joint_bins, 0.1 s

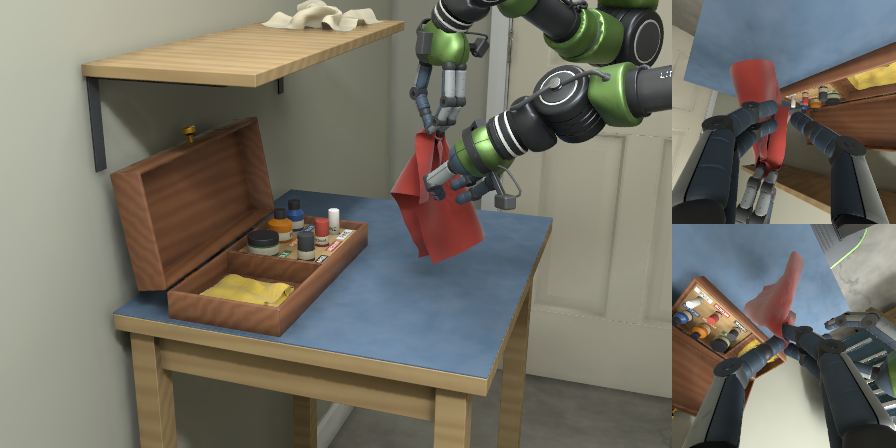R joints -55 -4 120 -42 -106 -103, 345 35 281, 6 8 -99, -82 57 0, 0, tips 0 -7 145, 12 4 148, -12 6 147. L joints -19 -48 122 -43 -22 -70, 299 118 201, 47 -57 -67, 77 63 0, 13, tips 0 16 144, 12 -15 146, -12 -14 146. Torso joints 839. Base. Camera 92 1270 559, 30 -90 -33, -95 -31 0

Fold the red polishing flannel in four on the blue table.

128 128 128 128 128 128 0 128 128 128 128 128 128 128 128 128 123 130 127 128 128 129 31 128 128 128 128 128 128 128 128 129 128 128 128 128
